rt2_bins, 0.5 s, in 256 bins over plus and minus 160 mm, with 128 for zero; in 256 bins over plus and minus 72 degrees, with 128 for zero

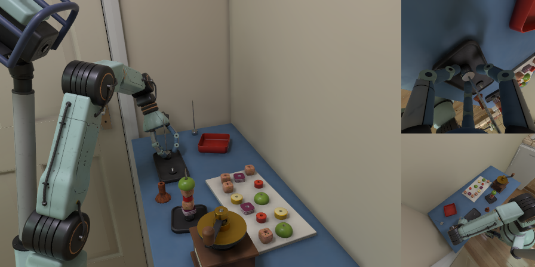R 377 230 33, 10 -44 -89, 18 -87 45, 35, tips 0 -26 146, 22 13 147, -22 13 147. Base. Camera -15 -738 605, 43 79 -44, 86 -51 -5

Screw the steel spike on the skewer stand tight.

0 127 126 128 128 128 234 189 128 128 128 128 128 128 128 128 128 128 128 128
